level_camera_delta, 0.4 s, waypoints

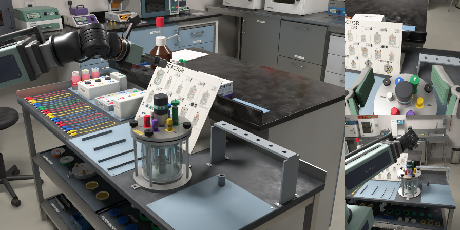R -64 309 1182, 61 42 67, 74 0 -67, 80. Base. Camera 1501, -1 38 93, 100 2 0

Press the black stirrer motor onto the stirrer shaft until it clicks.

done
